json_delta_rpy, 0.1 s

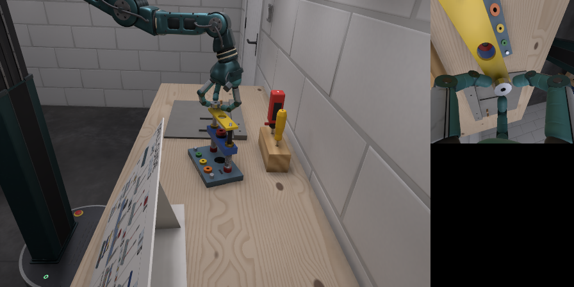R 628 -157 187, -26 15 -96, -82 49 30, 40, tips 0 -28 136, 25 14 137, -24 14 136. Base. Camera 580 -1007 547, 6 86 -51, 100 -4 4

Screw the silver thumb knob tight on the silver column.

{"arm": {"grip": 0.26, "thumb": {"thumb_x": 0.0, "thumb_y": 3.0, "thumb_z": 0.5}, "index": {"index_x": -2.4, "index_y": -1.2, "index_z": 0.1}, "middle": {"middle_x": 2.1, "middle_y": -0.9, "middle_z": 0.5}}}
